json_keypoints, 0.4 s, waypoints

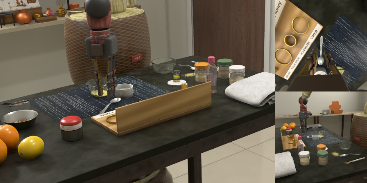R 495 -410 70, 1 0 -100, -88 -48 -1, 26. Camera 1656 -1291 540, -71 63 -32, 68 73 -6
{"arm": {"points": [493.5, -409.9, 189.6, 514.8, -399.5, 69.7, 474.7, -421.2, 69.4]}}

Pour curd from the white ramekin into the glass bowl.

{"arm": {"points": [480.3, -381.8, 218.6, 509.1, -349.2, 98.8, 453.6, -414.4, 98.4]}}
